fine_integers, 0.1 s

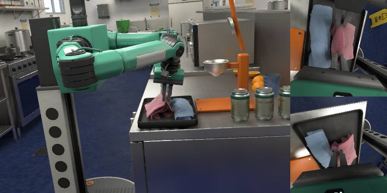R 453 -320 86, -16 24 -96, -99 -1 16, 8. L 444 -213 87, -17 -25 -95, -98 -1 17, 8. Base. Camera 490 -1461 408, -10 96 -26, 99 8 -8
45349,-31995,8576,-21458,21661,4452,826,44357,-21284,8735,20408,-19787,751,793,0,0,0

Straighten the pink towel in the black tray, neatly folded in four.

43996,-32081,12470,-21628,21678,4442,627,43040,-21166,12643,20411,-19786,733,505,3,0,-3
